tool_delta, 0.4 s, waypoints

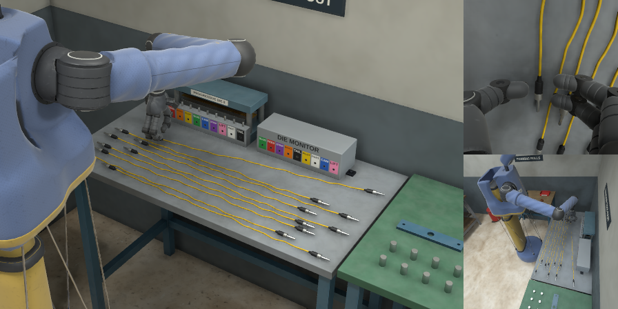R -273 1387 2268, 0 100 -1, -42 -1 -91, 31, tips 0 -28 159, 15 26 160, -15 26 160. Base. Camera 1414, 0 55 84, 100 0 0

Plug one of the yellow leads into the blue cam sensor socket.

R495498514499500500490t500505500i500495500m500495500 B500500500
